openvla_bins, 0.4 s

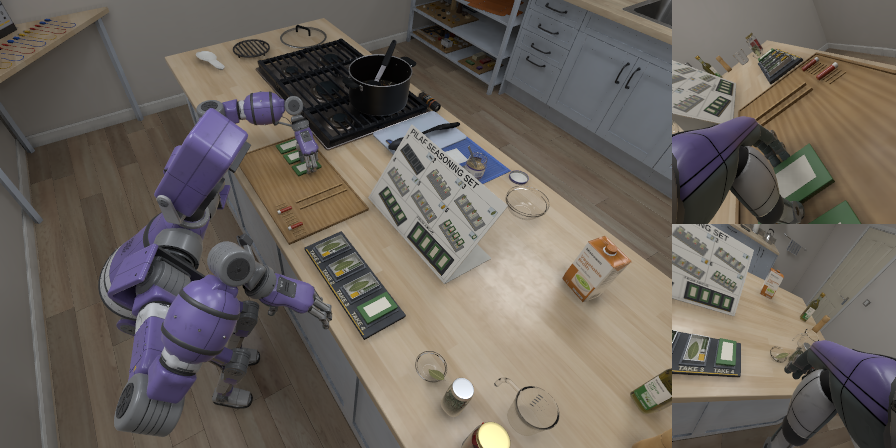R -80 190 872, 1 66 75, 100 4 -4, 96, tips 15 -12 123, 21 106 124, 4 106 125, -13 107 122. L -112 -225 1547, 1 66 75, -49 -65 58, 52, tips 15 -13 124, 24 -80 125, 6 -80 125, -10 -41 63. Base. Camera 1953, 0 -66 -75

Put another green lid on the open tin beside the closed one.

128 128 128 128 128 128 255 128 128 128 128 128 128 128 128 128 128 128 128 130 119 111 128 128 128 97 127 126 128 128 130 127 129 131 127 128 127 124 128 128 128
